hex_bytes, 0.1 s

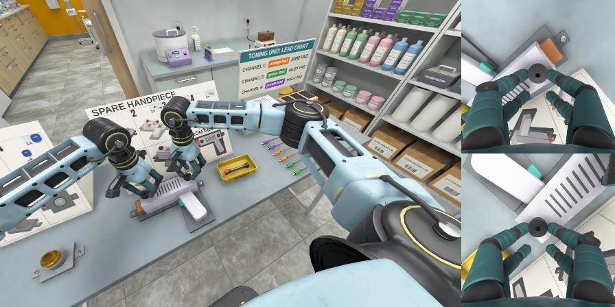R -138 459 360, -2 100 -7, -96 0 27, 22, tips 19 -19 131, 19 20 131, -19 20 131, -19 -19 131. L -259 457 293, 1 100 6, -98 0 17, 22, tips 18 18 131, 19 -20 131, -19 -20 131, -19 20 131. Base. Camera 535, 0 72 70, 100 0 0

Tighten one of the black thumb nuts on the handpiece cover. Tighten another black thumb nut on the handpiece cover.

8017F38027FA80E8B6D138007EE8018008008008007E98008008228008017EF7FC8097F48B8D8A80081880380080080080081A8008007E6800800800800
